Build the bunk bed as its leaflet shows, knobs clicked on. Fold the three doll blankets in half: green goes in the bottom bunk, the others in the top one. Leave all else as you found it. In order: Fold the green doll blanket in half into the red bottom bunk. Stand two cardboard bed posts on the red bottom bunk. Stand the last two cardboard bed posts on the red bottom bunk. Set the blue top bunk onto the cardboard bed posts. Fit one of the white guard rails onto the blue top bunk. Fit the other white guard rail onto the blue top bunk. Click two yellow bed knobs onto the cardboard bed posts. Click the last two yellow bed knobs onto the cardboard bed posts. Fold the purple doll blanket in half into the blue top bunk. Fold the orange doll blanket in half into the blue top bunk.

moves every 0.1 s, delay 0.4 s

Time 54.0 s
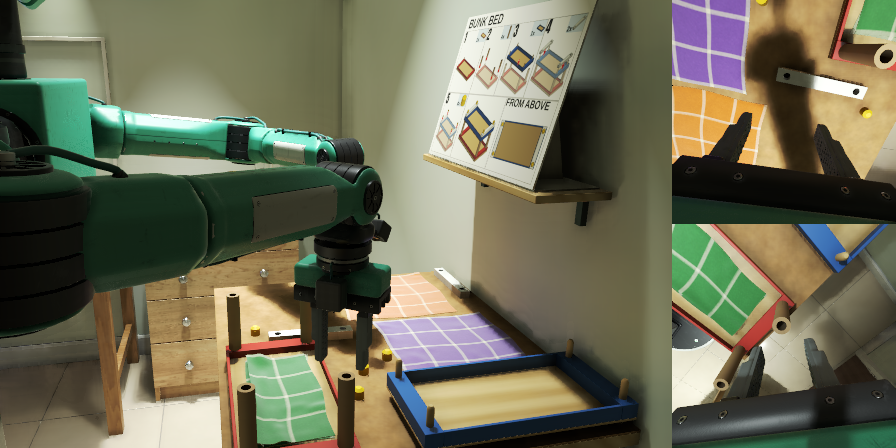C515 R501586408500600500590500457044e445524334 L499591516500600500403500477070e437538586

R519503504500513499500 L514509527
R518503504500513499500 L514511528
R518504505500514499500 L514513528500500499505
R518505505500514500500 L514515528e500504500
R518506504500514500497e514500515 L515516528500500500503e500504498
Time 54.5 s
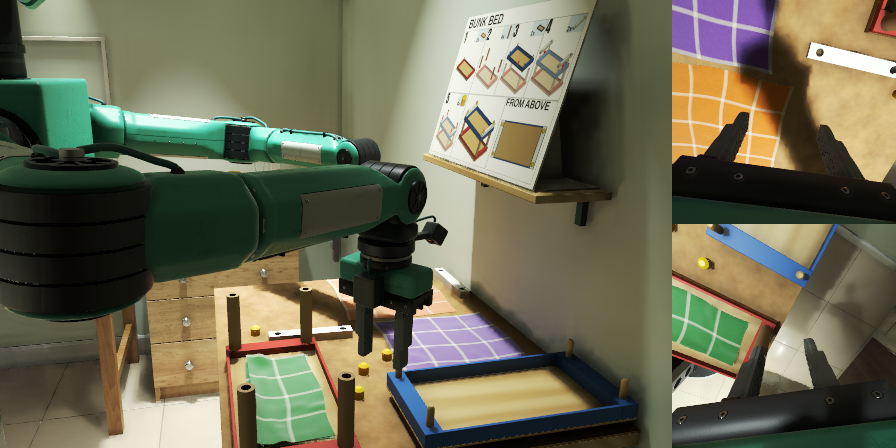C515 R513587410500600500574500433044e452525340 L507593530499600500403499477076e435539589

R518507504500514499500 L516516529e503505495
R518507504500513499500 L515518530501500499503
R517508504500513500500 L515520531
R517508504500514500500 L516521530500500500500
R515508504500513499500 L515519528
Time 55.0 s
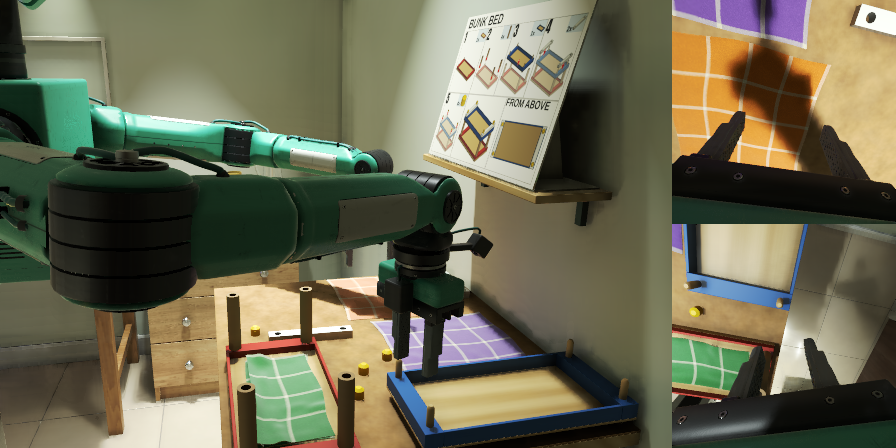C515 R524590412500600500554500416041e458525347 L516602546499600500403499477084e434541590

R513508503499511499500 L513517526500500499503
R510506502499508499500 L510513520
R506503503500506499500 L507509515
R502501501 L503503508
R500499500500501500500 L500500502
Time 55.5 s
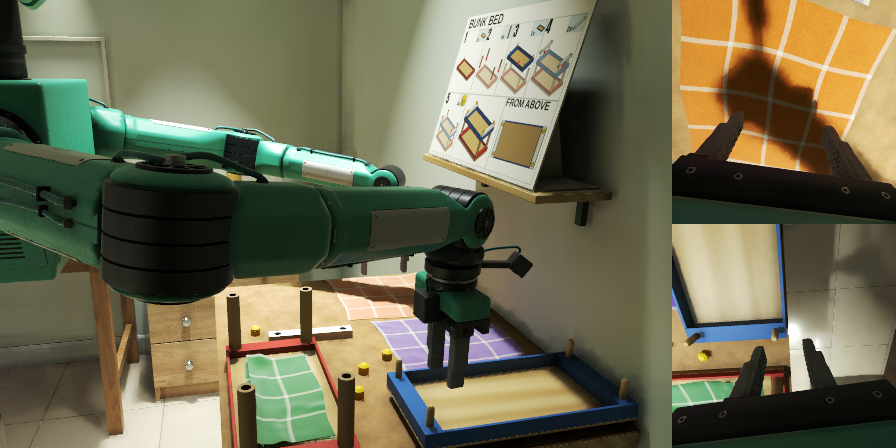C515 R534595414500600500531500405041e464528354 L525613562499600500403499477090e436546586

hold
hold
R499499501 B501500500
B506500500
B517500500
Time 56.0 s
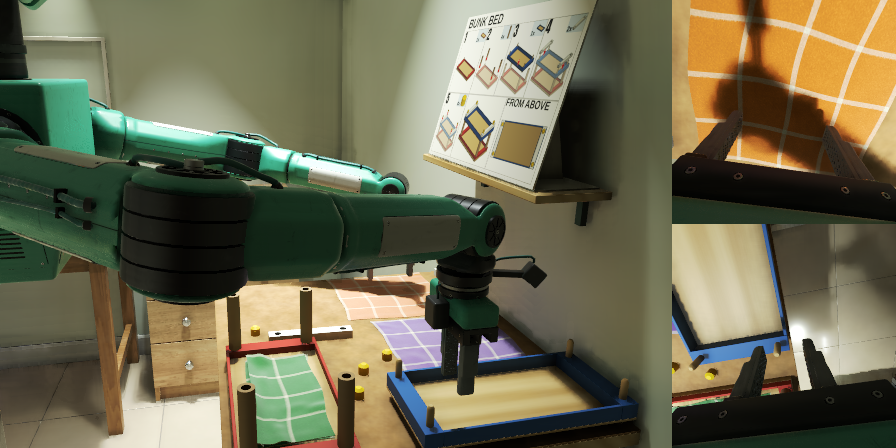C515 R537597415500600500523500403041e465528356 L528617567500600500403500477090e437547584

B528500500
B537500499
B542500499
B543500499
B539499499
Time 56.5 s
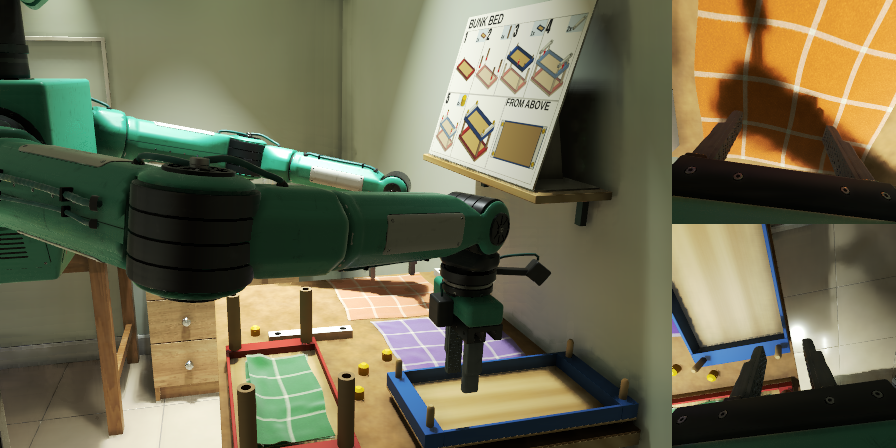C515 R541596416501600500523500403041e472529358 L532616568501600500403501477090e444547585

B533499499
B524500500
B512500500
hold
hold
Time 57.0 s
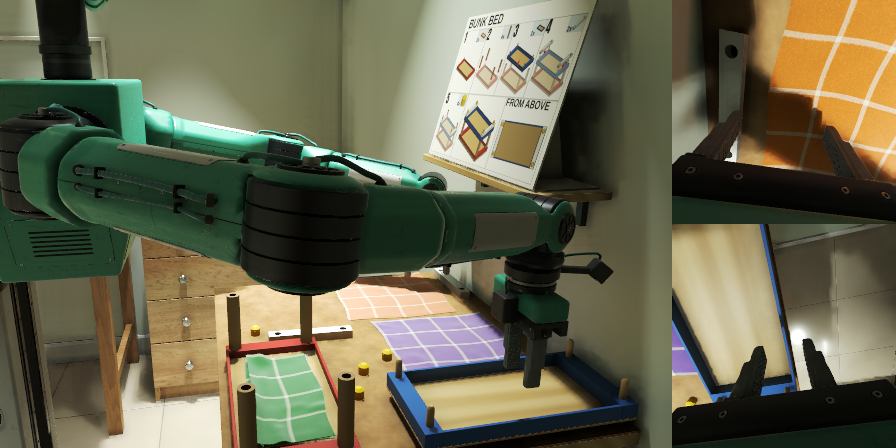C515 R564597421500600500523500403041e492528362 L555618573500600500403500477090e465547590

hold
hold
hold
hold
hold
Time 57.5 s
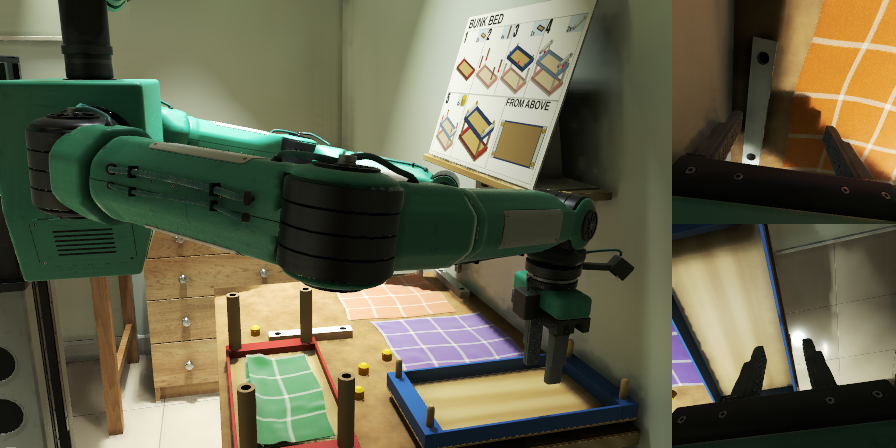C515 R567596421501600500523500403041e495528362 L559616574500600500403500477090e468547591

hold
hold
hold
R499502501
R498506501500500500497
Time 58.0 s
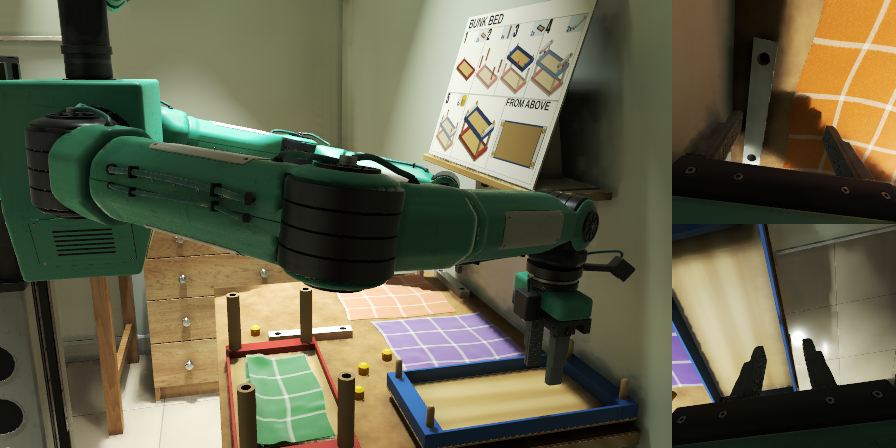C515 R568597421500600500523500403041e495528362 L559617574500600500403500477090e468547591

R498510501 L499500501
R499513501500500500496 L500501501
R499516501 L500502501499501500500
R498518502 L500503501
R498519501 L499504501
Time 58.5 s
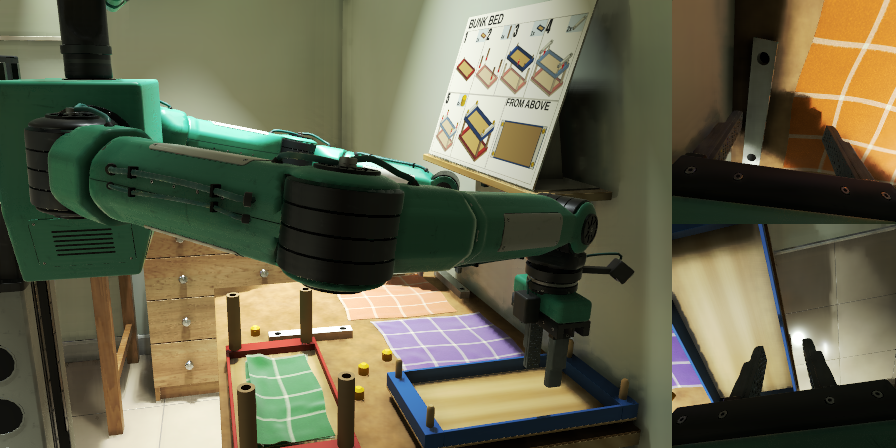C515 R568599421500600500523500403038e496530363 L560617574500600500403500477090e468547591

R498519500501499500495 L499505500
R499518500 L498506500
R499518501500500499497 L498507500
R499517501 L498508501
R499514500 L499508501
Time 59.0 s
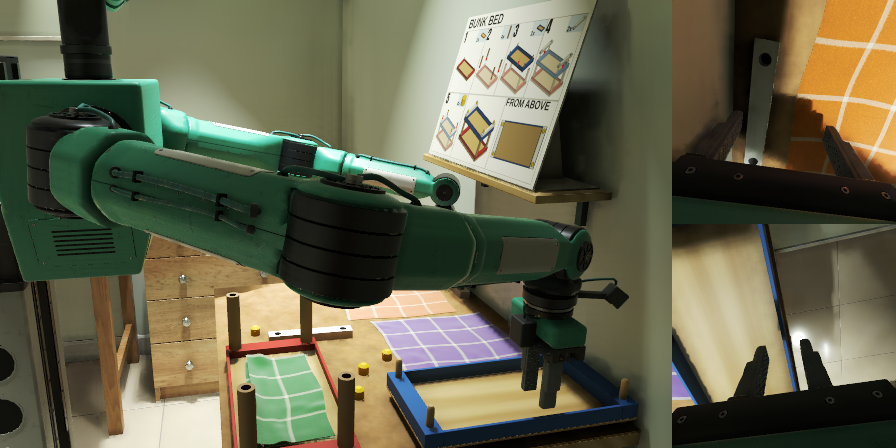C515 R567609422500600500523500403030e496534364 L560619574500600499402500478090e469549589

R498511500 L499506500
R498507500 L499505500
R499503501 L498502500
R499500501
hold
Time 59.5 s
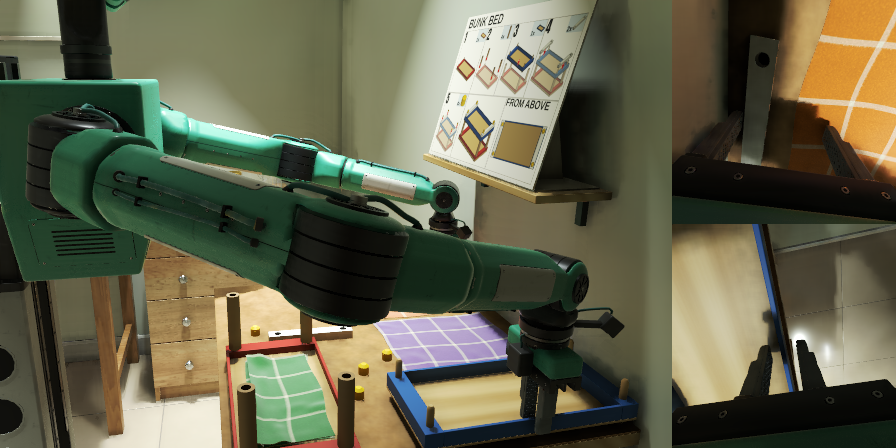C515 R568619422500600501523501403027e496538365 L560624574500600499402500478090e469551587

hold
hold
hold
hold
L498499500
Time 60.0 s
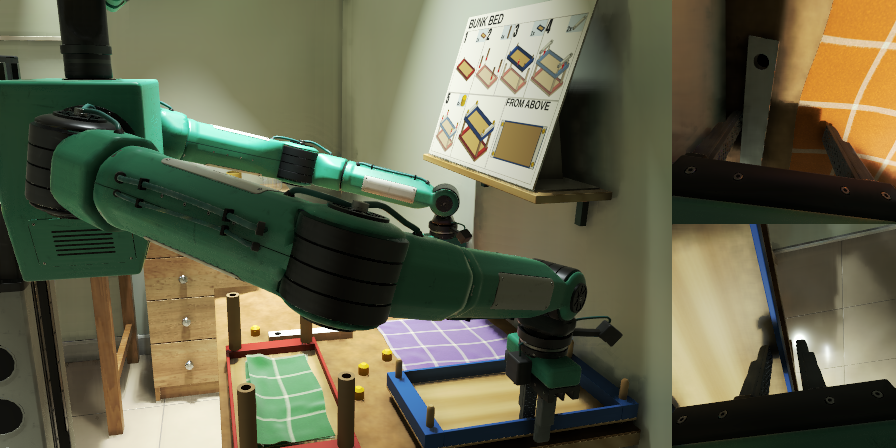C515 R568621422500600501523500403027e496539365 L560625574500600499402500478090e469551587

hold
hold
R499499501500500500494 L498499500500500500490
hold
hold
R499498500
R499498500500500500495 L499499500500500500490
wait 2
R499499500500500500495 L498499500500500500490
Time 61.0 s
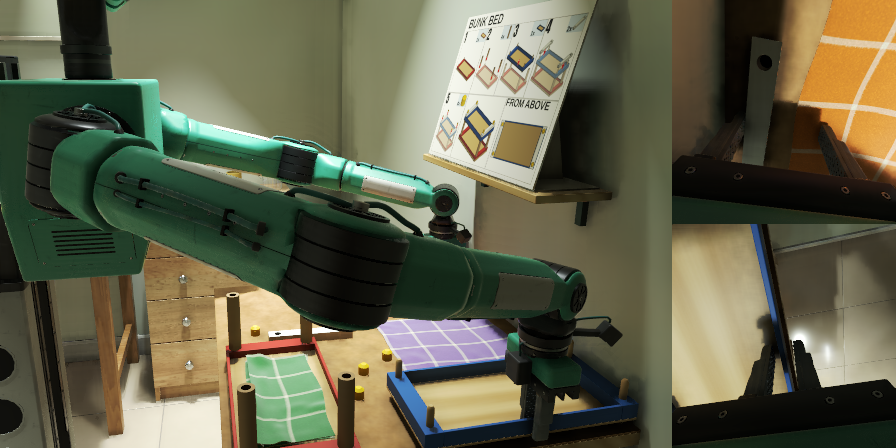C515 R568621422500600501523501403021e497539366 L560625574500600499402500478080e469551587

hold
hold
L498499501500500500490
hold
R498499501500500500495 L498499500500500499490
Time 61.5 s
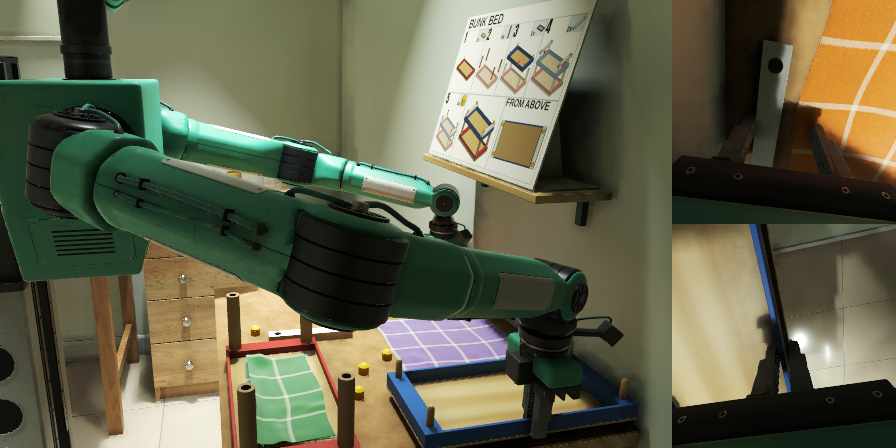C515 R568621422500600501523501403011e497539366 L560625574500600499402500478060e469551587

L499499500
hold
hold
hold
L498499500500500500490
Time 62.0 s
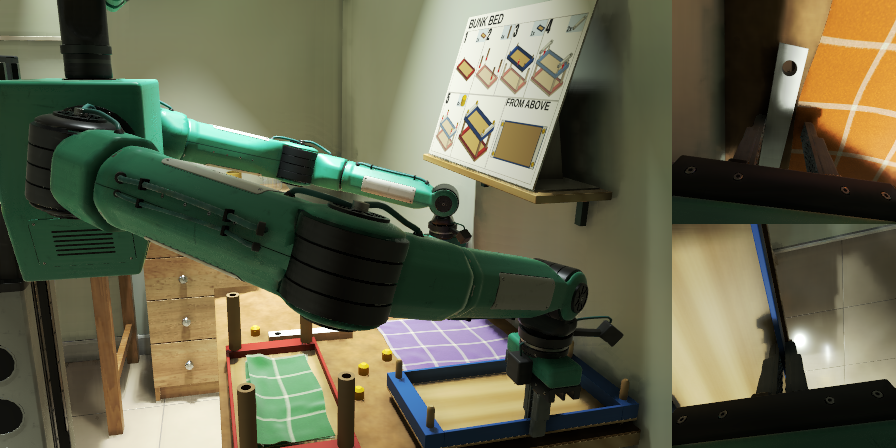C515 R568621422500600501523501403005e497539366 L560625574501600499402501478040e469551588

hold
hold
hold
hold
hold
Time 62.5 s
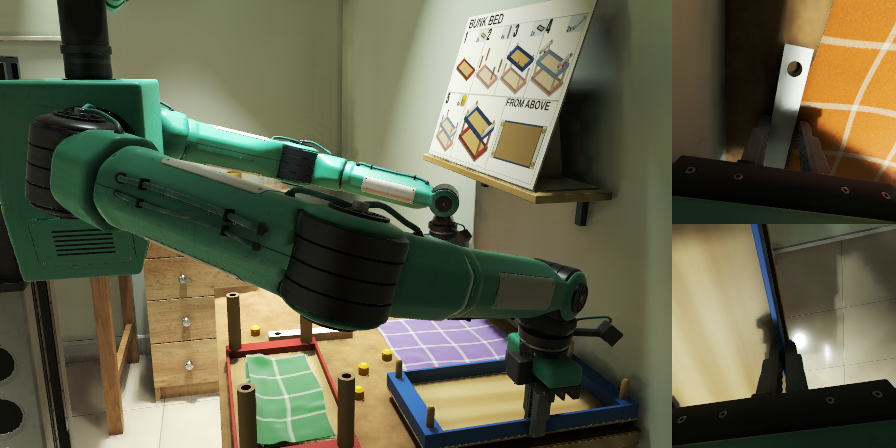C515 R568621422500600501523501403005e497539366 L560625574500600499402500478030e469551588

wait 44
L498499501500500500492
hold
hold
hold
L499499500500500500490
L499499500500500500490
L499499500500500500490
hold
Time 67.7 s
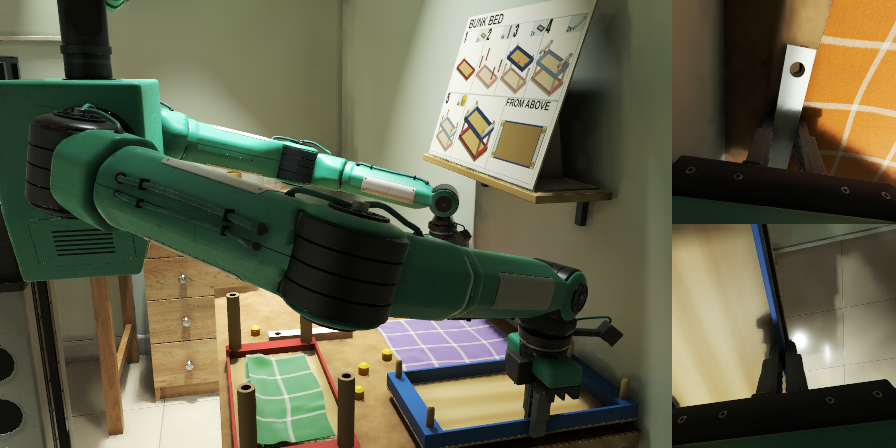C515 R568621422500600501523501403005e497539366 L560625574500600499402500478024e469551588

hold
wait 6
R499499500500500500511
hold
hold
R499498501
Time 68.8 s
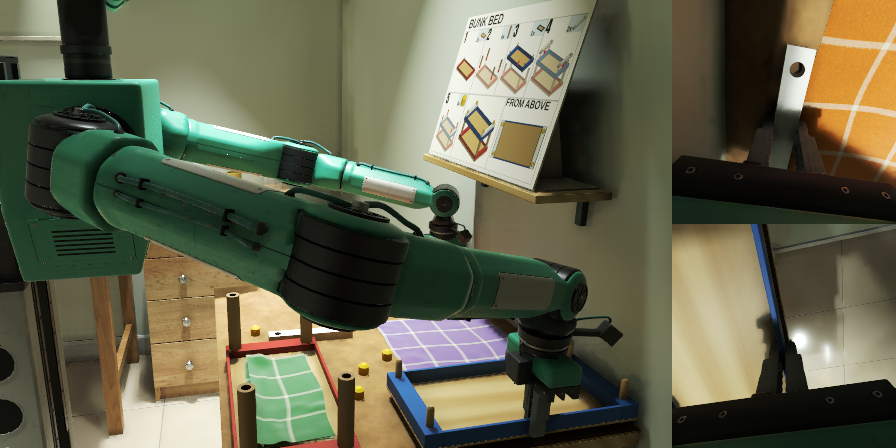C515 R568621422500600501523501403005e497539366 L560625574500600499402500478023e469551587

R499498501500500500484
hold
hold
hold
hold
hold
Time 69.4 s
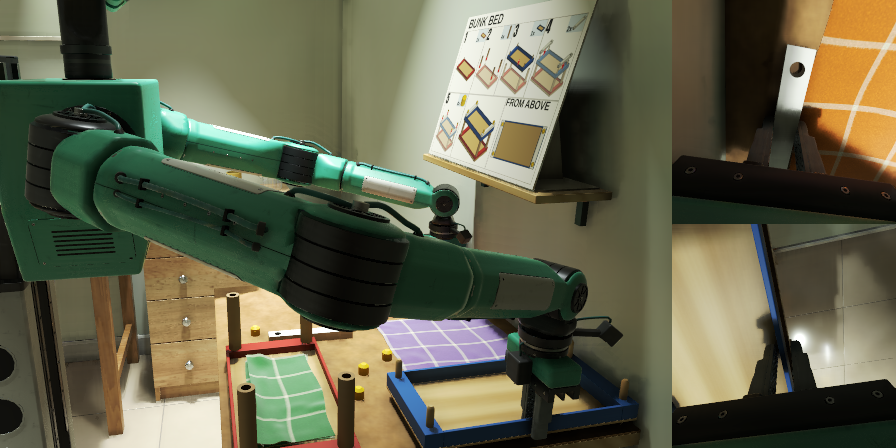C515 R568621422500600501523501403004e497539366 L560625574500600499402500478023e469551587

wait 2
R499496500 L498496500
R498494500 L497494500
R498491501 L496491500
R498489501 L496490500
R497488501 L495490500
R497487500 L493491500
R498488500 L492491499
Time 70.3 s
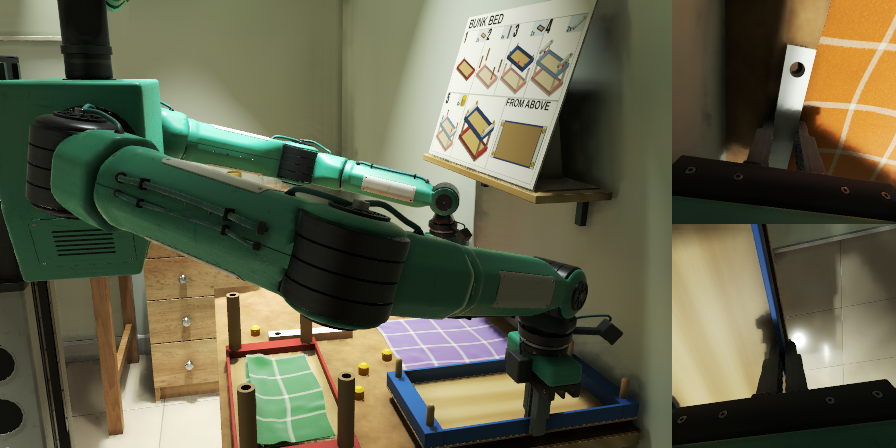C515 R567619422500600500523500403004e496538365 L560623574500600500402500478023e468551589

R497489500 L491491498
R497490500 L489492499
R497491500 L488494498499500500500
R497492501 L488495498
R498493501 L488496498e497497506
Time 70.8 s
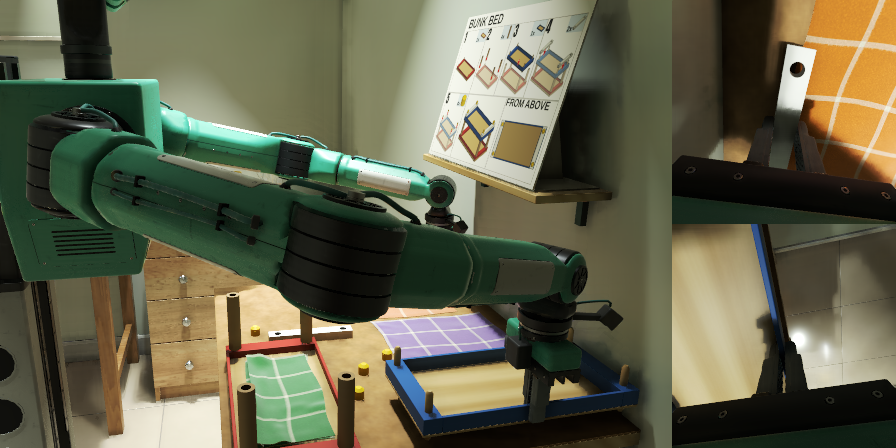C515 R566614422500600500524500403004e496536364 L557619573500600500402500478023e466549594

R498494501 L490497498
L493498499
R498497500501500500500 L495499499
hold
hold
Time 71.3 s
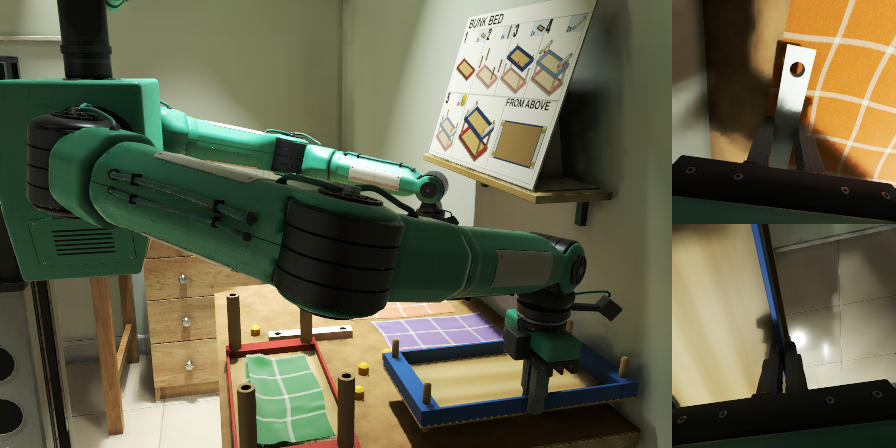C515 R566611421500600500523500403004e495535363 L551616572500600499402500478023e462548599

R499498501
R499497501 L498499501
R498490501 L493499500
R498482501 L487498498
R497474500 L480497496500499500500
R496468500e501486499 L474497494500498500500
R494464500 L471496493500497500500
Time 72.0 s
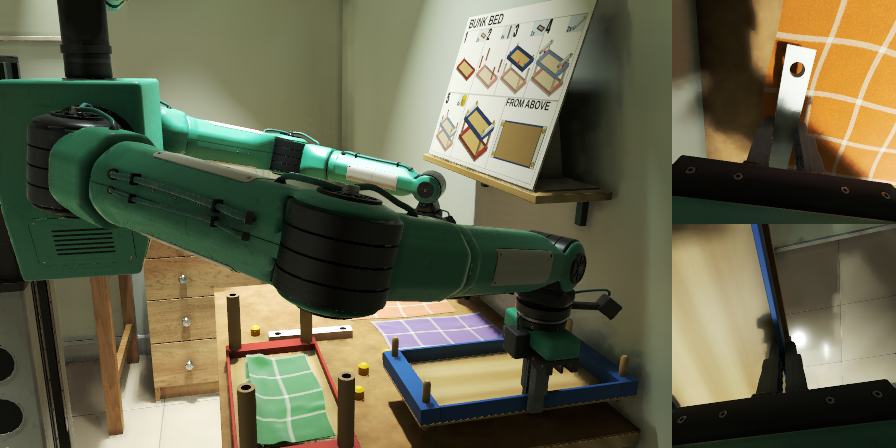C515 R566610421500600500523500403004e495534362 L550617571500600499402500478023e461548601

R493464500501499500500 L470495493500497500500e488499514
R493468499501498500500 L471494493500496501500e488496513
R493474499500498500500 L472494493500495501500
R491481500500497500500 L473493492500494500500
R490486500501496500500 L475491492500493500500
